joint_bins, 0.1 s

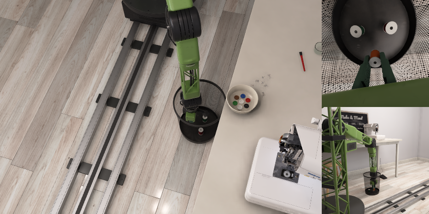R joints 3 101 72 0 7 110, 828 -46 61, 0 0 -100, 92 -40 0, 24. Torso joints 552. Base. Camera 1718 -279 2062, -45 4 -89, 25 97 -8

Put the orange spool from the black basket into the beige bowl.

128 120 138 128 126 128 0 128 128 128 128
